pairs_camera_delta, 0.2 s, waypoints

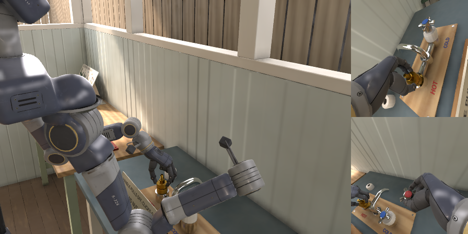R 160 198 953, -42 46 78, 80 -21 56, 12, tips 14 28 124, 15 64 125, 6 45 62, -10 43 55, -22 42 51. L -51 244 1195, 1 94 35, -98 -6 18, 33, tips 15 -23 124, 24 -71 125, 5 -70 125, -10 -41 57, -21 -40 52. Base. Camera 740, 0 -94 -35

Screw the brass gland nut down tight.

R: position x=+0 y=+0 z=+0 grip=-12 thumb thumb_x=+6 thumb_y=+38 thumb_z=-17 index index_x=+8 index_y=-38 index_z=-21 middle middle_x=+0 middle_y=+0 middle_z=+0 ring ring_x=+0 ring_y=+0 ring_z=+0 little little_x=+0 little_y=+0 little_z=+0 | L: position x=+0 y=+1 z=+0 rotation rx=+0.0 ry=+22.9 rz=+8.7 grip=-15 thumb thumb_x=+2 thumb_y=-29 thumb_z=-9 index index_x=-2 index_y=+13 index_z=-3 middle middle_x=+0 middle_y=+13 middle_z=-5 ring ring_x=+0 ring_y=+0 ring_z=+0 little little_x=+0 little_y=+0 little_z=+0 | base forward=+0 left=+0 turn_left=+0.0
